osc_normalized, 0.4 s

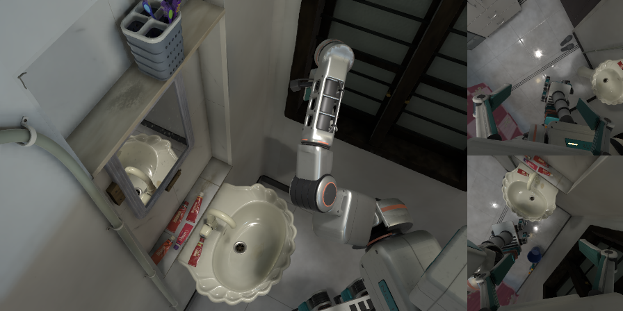R 149 -587 1462, 0 0 -100, 0 -100 0, 144. L 450 288 1463, 0 0 -100, 0 -100 0, 144. Camera 578 24 2472, -13 -48 -87, -96 28 -2

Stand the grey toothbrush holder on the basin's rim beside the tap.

[0.012, -0.002, 0.009, -0.003, -0.010, 0.000, -1.00, 0.000, 0.000, 0.000, 0.000, 0.000, 0.000, -1.00]
